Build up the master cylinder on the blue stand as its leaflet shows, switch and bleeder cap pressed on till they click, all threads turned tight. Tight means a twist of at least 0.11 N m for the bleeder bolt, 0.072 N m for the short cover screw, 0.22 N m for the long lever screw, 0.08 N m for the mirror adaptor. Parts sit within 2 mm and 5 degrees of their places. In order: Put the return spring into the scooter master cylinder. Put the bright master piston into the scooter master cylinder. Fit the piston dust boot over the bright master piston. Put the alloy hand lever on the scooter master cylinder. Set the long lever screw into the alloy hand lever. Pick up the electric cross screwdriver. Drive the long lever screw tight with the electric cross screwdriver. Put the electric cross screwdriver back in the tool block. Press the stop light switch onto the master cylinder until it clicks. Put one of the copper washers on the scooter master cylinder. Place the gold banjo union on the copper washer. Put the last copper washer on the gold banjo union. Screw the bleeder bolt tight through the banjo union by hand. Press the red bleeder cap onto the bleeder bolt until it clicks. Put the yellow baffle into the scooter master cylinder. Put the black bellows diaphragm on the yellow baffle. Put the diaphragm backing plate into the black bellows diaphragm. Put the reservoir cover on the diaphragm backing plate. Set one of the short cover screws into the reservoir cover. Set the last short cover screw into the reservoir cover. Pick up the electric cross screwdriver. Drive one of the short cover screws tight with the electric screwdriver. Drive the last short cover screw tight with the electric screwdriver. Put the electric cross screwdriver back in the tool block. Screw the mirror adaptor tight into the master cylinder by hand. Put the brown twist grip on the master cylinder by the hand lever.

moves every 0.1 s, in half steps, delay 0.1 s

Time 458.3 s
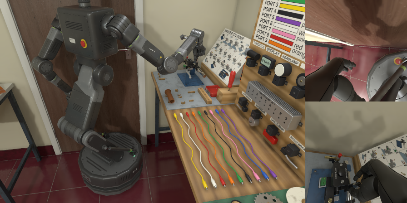C531 R575622591501600500545500589009t515530624i515564626m507543574r490540566l478539560e518604517 L349734570538583459570445454096t515512623i521394624m504394625r487393622l472396602e328612544

R542502486
R543500510i500495499
R513500531i500494499
R479498538i500499500
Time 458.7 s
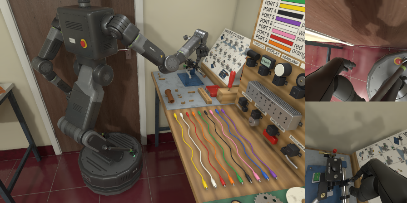C531 R582623591500600499545500589008t515530625i515563625m507543574r490540566l478539560e521601520 L349734570538583459570446454096t515512623i521394624m504394625r487393622l472396602e328612544

R461500520
R461500493
R485500474t505504499
R519500466t502502499
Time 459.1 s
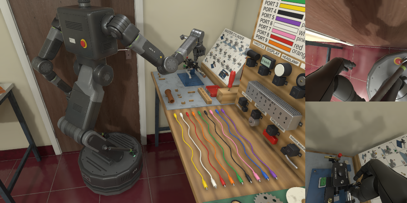C531 R576623591501600499545500589009t515530625i515564626m507543574r490540566l478539560e519604517 L349734570538583459570445454096t515512623i521394624m504394625r487393622l472396602e328612544

R539500485t500500499
R541500511t499499500i500495499
R515500530i500494498
R479500538i500498499
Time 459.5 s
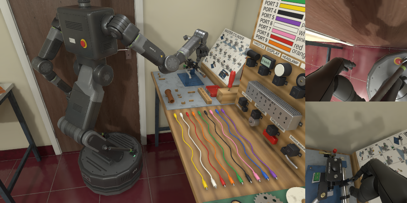C531 R582623591500600499545501589008t515530624i515563625m507543574r490540566l478539560e521601519 L349734570538583459570446454096t515512623i521394624m504394625r487393622l472396602e328612544

R465498529i500501500
R473498518t503502500i500501501
R489498510t505505500
Rt503506499
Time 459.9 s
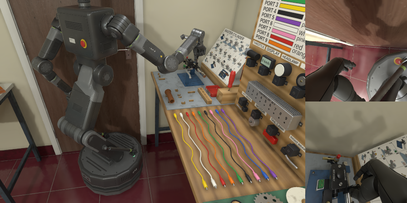C531 R577623594501600499545500589011t515527625i515563626m507543574r490540566l478539560e520603520 L349734570538583459570445454096t515512623i521394624m504394625r487393622l472396602e328612544

hold
Rt499501500
hold
R501498502
Rt498500500
hold
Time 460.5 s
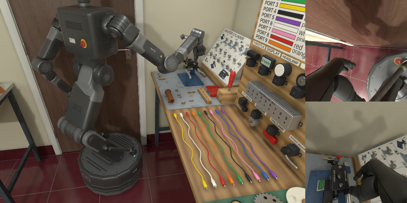C531 R577623594500600499545500589008t516531625i515563626m507543574r490540566l478539560e519603520 L349734570538583459570445455096t515512623i521394624m504394625r487393622l472396602e328612544

hold
R496498493
R490496485t498499500
R487496479t498499500
R492498479
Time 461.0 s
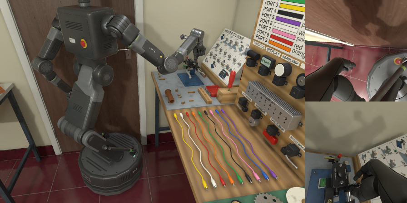C531 R576622592501600499545500589008t514530625i515563626m507543574r490540566l478539560e519604517 L349734570538583459570445454096t515512623i521394624m504394625r487393622l472396602e328612544

R513500478t501500500
R535502480t501500500
R544500498
R534502519
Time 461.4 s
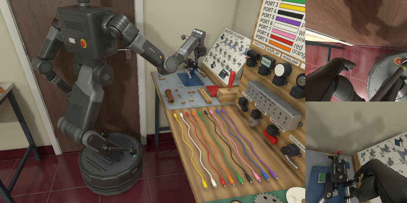C531 R580622589500600499545500590010t515530625i515566626m507543574r490540566l478539560e520602516 L348734571538583459570445455096t515512623i521394624m504394625r487393622l472396602e328612544

R498500537i500496499
R467500532i500499500
R456498506
R469498482
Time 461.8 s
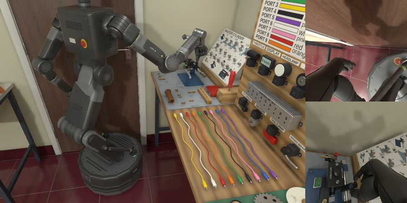C531 R577623593500600499545500589010t514528625i515563626m507543574r490540566l478539560e519603519 L349734570538583459570445454096t515512623i521394624m504394625r487393622l472396602e328612544

R504498467
R534500474
R546502497i499498499
R535502521i499494498
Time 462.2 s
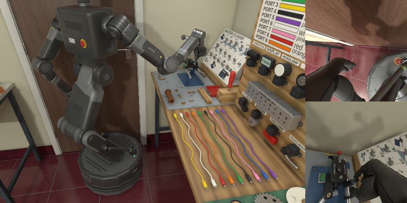C531 R580622589501600499545500590010t515530625i515565626m507543574r490540566l478539560e520602516 L348734570538583459570445455096t515512623i521394624m504394625r487393622l472396602e328612544

R497500535
R467498532i500499500
R456498506i500501500
R469498482
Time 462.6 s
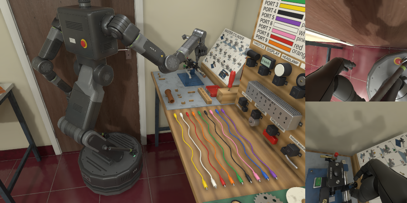C531 R577622593500600499545500589010t514528625i515563625m507543574r490540566l478539560e520603519 L349734570538583459570445454096t515512623i521394624m504394625r487393622l472396602e328612544

R504500467t501503499
R533500472
R544502498t500501500i500497500
R533502521t500499500i500493499
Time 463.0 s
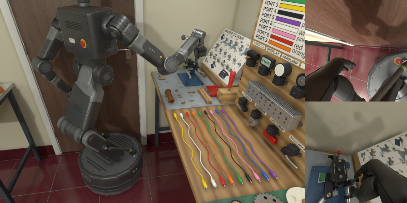C531 R580623589500600499545500589009t515531624i515566626m507543574r490540566l478539560e520602516 L348734570538583459570445455096t515512623i521394624m504394625r487393622l472396602e328612544

R496500538
R470498533i500499500
R473498509t501501500
R492498488i500501500
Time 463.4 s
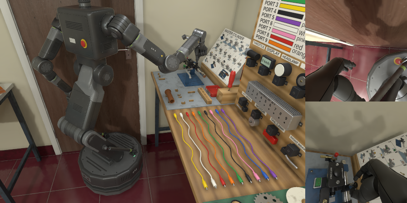C531 R578623593500600499545500589011t514527625i515563626m507543574r490540566l478539560e520602519 L349734570538583459570445454096t515512623i521394624m504394625r487393622l472396602e328612544

R507498483t502504500
hold
hold
Rt500499500
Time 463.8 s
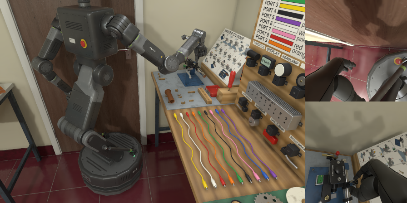C531 R579623591500600499545500589008t516531625i515564625m507543574r490540566l478539560e520602517 L349734570538583459570445455096t515512623i521394624m504394625r487393622l472396602e328612544

hold
R499500503500478500500
R501502502500436500500e521474514
R503500501501426502500
R502498504503452501500
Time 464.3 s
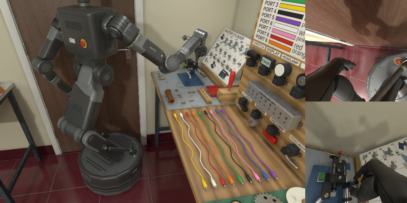C531 R578623591501600499529501596009t515530625i515564625m507543574r490540566l478539560e522600518 L349734570538583459570445454096t515512623i521394624m504394625r487393622l472396602e328612544

hold
hold
hold
hold
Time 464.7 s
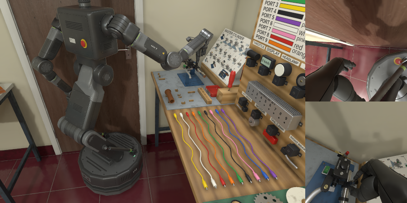C531 R579623591500600500508500600009t515530625i515564625m507543574r490540566l478539560e524598520 L349734570538583459570445454096t515512623i521394624m504394625r487393622l472396602e328612544

hold
R500502504
hold
hold
hold
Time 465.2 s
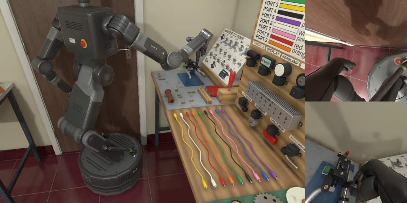C531 R579623591500600500509500600009t515530625i515564625m507543574r490540566l478539560e524598520 L349734570538583459570445454096t515512623i521394624m504394625r487393622l472396602e328612544

Rt500505500i500495500
hold
Rt499505500i500495500
Rt500505500i500500499
Rt501512496i502487496m500500499r500500499l500500499
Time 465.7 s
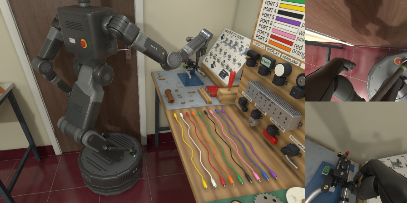C531 R579623591500600500509500600004t515534625i515561626m507543574r490540566l478539560e524598520 L349734570538583459570445454096t515512623i521394624m504394625r487393622l472396602e328612544

Rt503524490i505476490m500500497r500500497l501500497
Rt504532484i507467483
Rm500500497r500500497l501501497
R499498503500508500500i507467483m500500497r500500497l501500497
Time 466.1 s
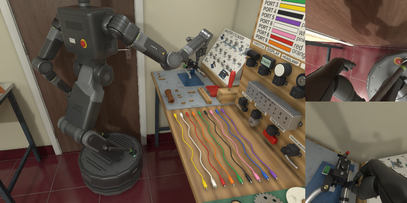C531 R579623591500600500509500600000t516536624i516559625m507544571r490540563l479539556e524598520 L349734570538583459570445454096t515512623i521394624m504394625r487393622l472396602e328612544

R499498503500526500500m500500497l500500498
R499498503498546501500m500500497r500500497l500500498
R501498502498564501500
R501498502500574500500m500500497r500501497l500501498
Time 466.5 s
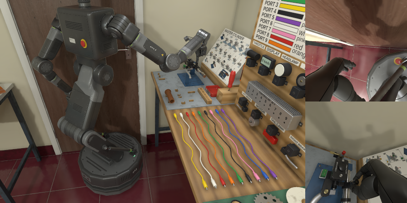C531 R578623591500600500529500596000t513536624i516559625m507544567r490540560l479540554e522600518 L349734570538583459570445455096t515512623i521394624m504394625r487393622l472396602e328612544

R500498500499578498500
R502498499499568498500t509532485i506469484m500500497l500501498
R502498499499552498500m500501498r500501499
R504498498500532500500
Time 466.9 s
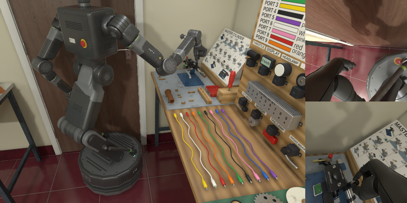C531 R578623591500600501572499570000t510536624i517558625m507544564r490541557l478541552e517606518 L349734571538583459570445455096t515512623i521394624m504394625r487393622l472396602e328612544

R504498498498516501500t512532484m500501499r499501499l500501499
hold
Rt514532484r499501499
hold
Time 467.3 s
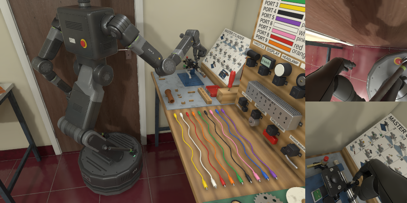C531 R578623591500600501576499565000t509536623i517558625m507545563r490542556l478542551e516607519 L349734571538583459570445455096t515512623i521394624m504394625r487393622l472396602e328612544

R504498498498504501500
R504498498498520501500t515532484r500501500
R501498497498534501500
R501498497499530498500
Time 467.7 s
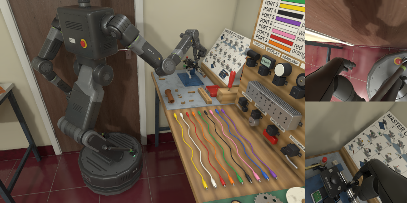C531 R578623591500600501583500556001t510536624i517558625m507545563r490543556l478542551e515607521 L349734570538583459570445455096t515512623i521394624m504394625r487393622l472396602e328612544

hold
R501498497498504501500t516533484i505470485
hold
Rt517533483
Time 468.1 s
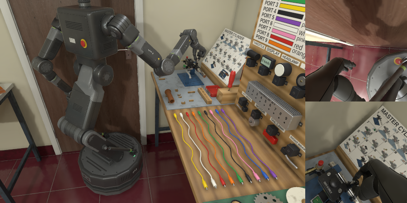C531 R578623591500600501586499550001t510536624i517558625m507545563r490543556l478542551e515608522 L349734571538583459570445455096t515512623i521394624m504394625r487393622l472396602e328612544

Rt510518494i502484494
Rt499500500i500499500
Rt500499500i500501500
Rt500498500i499501500
R502500499i499501499
Rt500497500i499501499
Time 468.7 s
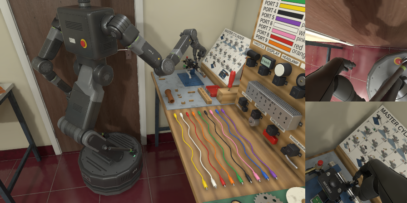C531 R578623591500600501587499550005t509534624i517562626m507545563r490543556l478542551e515608522 L349734570538583459570445454096t515512623i521394624m504394625r487393622l472396602e328612544

Rt500497500i500502499
hold
hold
Rt502498500i499500500m500499504r500498503l500499503
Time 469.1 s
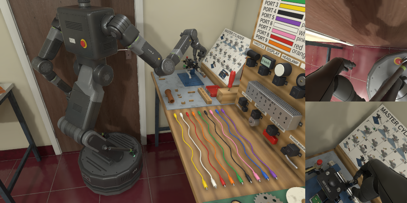C531 R579623591500600500587500550009t509531624i517564625m507545563r490543556l478542551e515608522 L349734570538583459570445454096t515512623i521394624m504394625r487393622l472396602e328612544

Rt504498500m500499506r500497504
Rt504499500m499500506r500498507l501498506
Rt503500500m499500502l501499503
R499498503500496500500m500500502r500500504l500500503
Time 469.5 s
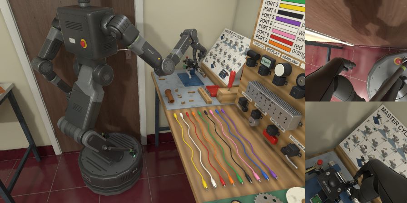C531 R579623591500600500586500550010t513530624i516564625m506544569r490540563l478540556e515608522 L349734570538583459570445454096t515512623i521394624m504394625r487393622l472396602e328612544

R499500503500470500500i499500500m500500502l500500502
R501500502500444500500t501500500r500500502
R502500499500428500500m500500502
R503496501502428499500m500500502l501500501
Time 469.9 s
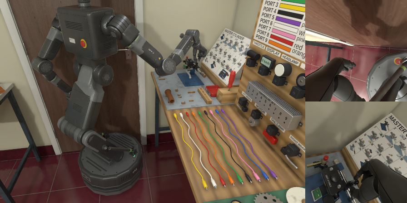C531 R578623591500600500568500574010t515530624i515564625m506544571r490540565l478540558e518605518 L349734570538583459570445455096t515512623i521394624m504394625r487393622l472396602e328612544

R501496502502450499500m500500502r500500501
Rm500500502
Rl500499501
hold
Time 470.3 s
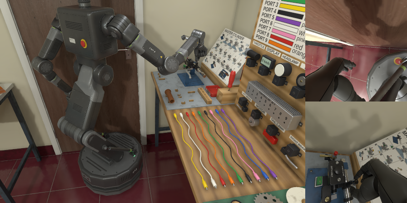C531 R579623591500600501550499587010t515530624i515564625m507544573r490540566l479539559e520603516 L349734570538583459570445455096t515512623i521394624m504394625r487393622l472396602e328612544

Rm500500501
Rt500503500i500496500
hold
Rt500503500
Rt500503500i500501500
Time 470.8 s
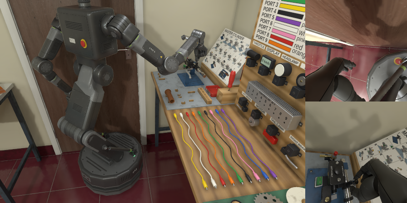C531 R579623591500600501550499587005t515533624i515562625m507544574r490540566l478539560e520603516 L349734570538583459570445454096t515512623i521394624m504394625r487393622l472396602e328612544

hold
Rt500503501
Rt500503500
Rt500504500
Rt501506498i501494498
Rt502518493i503481494m500500497r500500497l501501498
Rt503529486i505471487
Rt504531485i506470486m500500497r500500497l501500497
R499498503500514500500t504531485m500500497r500500497l501500498
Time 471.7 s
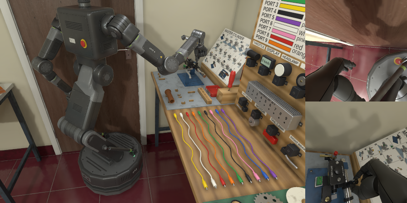C531 R579623591500600501550499587000t515537624i516561625m507544572r490540564l479540558e520603516 L349734570538583459570445454096t515512623i521394624m504394625r487393622l472396602e328612544

R499498503500542500500m500500497r500500497l500500498e484518513
R499498503498566501500m500500497r500500497l500500498
R499498503498578501500m500500497r500500497l500500498
R501498502499562498500
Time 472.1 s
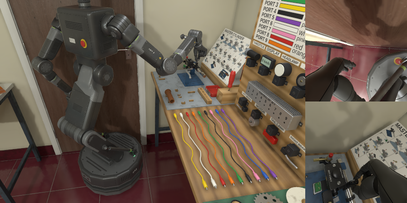C531 R578623591500600501573500568000t511537624i516560625m507544568r490540561l479539555e516607520 L349734570538583459570445455096t515512623i521394624m504394625r487393622l472396602e328612544

R502498499499536498500t511531485m500500497r500501497l500501498
hold
Rt514531485m500500497l500501498
hold
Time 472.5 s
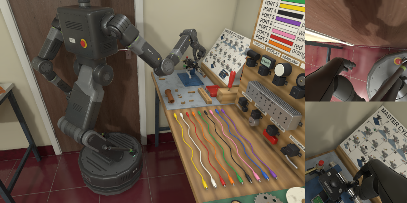C531 R578623591500600501587499550000t508538623i516560625m507544565r490541558l478540553e515608522 L349734571538583459570445455096t515512623i521394624m504394625r487393622l472396602e328612544

Rt512524490i504478491r500501499
Rt504509498i501492498m500500501
Rt499499500i499501500r500500501l500500501
Rt498498500r500499501
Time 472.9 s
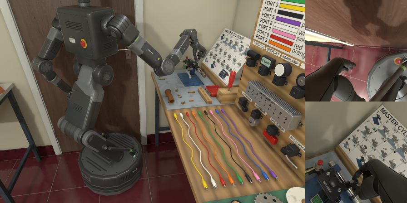C531 R578623591500600501587499550001t509537624i518561625m507544564r490541557l478541552e515608522 L349734570538583459570445455096t515512623i521394624m504394625r487393622l472396602e328612544

Ri498501499
Rt500498499i499501499
Rt501493500i499505500m500500502r500500501l500499501
Rt503491500i499507500r500499503l501498503
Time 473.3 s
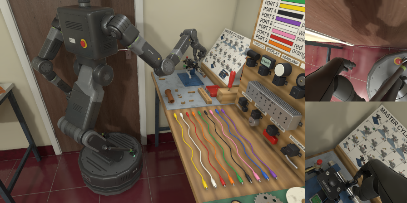C531 R578623590500600500587499550006t508534623i516564625m507544565r490541558l478541553e515608522 L349734570538583459570445454096t515512623i521394624m504394625r487393622l472396602e328612544

R500500504t505493501i500504500m500497504r500500506
Rt505497501i500500501m499500506r500500505l501498503
R500498504m499500506l500500502
R499492503i500498500m500502504r500500502l500500502
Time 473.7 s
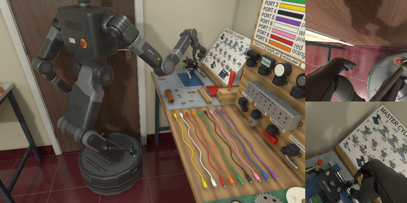C531 R578623591500600500587500550014t514527624i515568626m506543571r490540564l479538557e515608522 L349734570538583459570445455096t515512623i521394624m504394625r487393622l472396602e328612544

R499482503t501500500m500500502r500500502
R501466502m500500502l501500502
R501456502
R499456503
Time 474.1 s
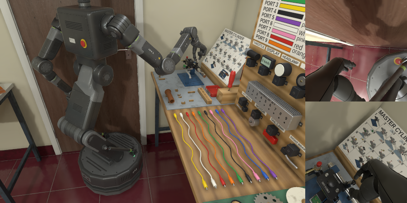C531 R579617590501600500587499550013t515527624i516567625m506543574r490540566l479538559e516606523 L349734570538583459570445455096t515512623i521394624m504394625r487393622l472396602e328612544

R499466503l500501501
R499480503
hold
hold
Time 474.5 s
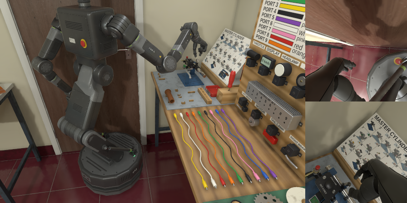C531 R578613590500600500587499550013t515527624i516567625m506543574r490540566l479539560e518604524 L349734570538583459570445455096t515512623i521394624m504394625r487393622l472396602e328612544

hold
Rt500499501i499502501
Rt500491502i500512502m499501510
Rt500477502i503523502m498514535
Rt500468499i507531499m498537547
Rt501471497m500557537
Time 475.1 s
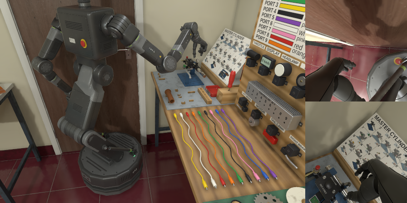C531 R578613590500600500587499550053t515506627i518591628m504556610r490540566l479539560e518604524 L349734570538583459570445455096t515512623i521394624m504394625r487393622l472396602e328612544

Ri505515497m502543516
Rt500492498m502526502
Rm501512499
hold
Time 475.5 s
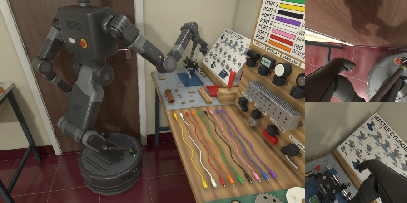C531 R578613590500600500587499550096t515488623i523605624m506603626r490540566l479539560e518604524 L349734570538583459570445455096t515512623i521394624m504394625r487393622l472396602e328612544

R487502488502502495500t500505501i500495501m500493500
R468504462504504485500t500511501i500489501m500488500
R445512434503508479500t500512501i500488501m500489500
R429520412502512481500t500512500i501489500m500489500
